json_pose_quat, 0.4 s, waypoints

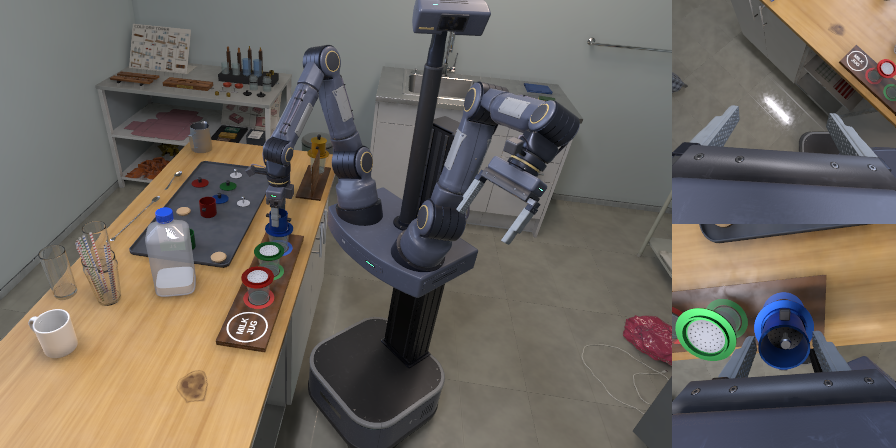R 358 -188 145, 0 -1 -100, -72 -69 0, 70. L 274 458 470, 56 -4 -83, -8 -100 0, 110. Base. Camera 1010 888 992, -52 -63 -57, -80 60 6
{"right": {"position": [0.358, -0.188, 0.145], "rotation": [0.003, 0.920, -0.392, 0.001], "gripper": 0.070}, "left": {"position": [0.274, 0.458, 0.470], "rotation": [0.010, 0.956, -0.039, 0.292], "gripper": 0.110}, "base": [0.000, 0.000, 0.000]}

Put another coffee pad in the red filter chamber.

{"right": {"position": [0.363, -0.198, 0.188], "rotation": [0.001, 0.920, -0.392, -0.002], "gripper": 0.066}, "left": {"position": [0.273, 0.458, 0.470], "rotation": [0.010, 0.956, -0.039, 0.290]}}
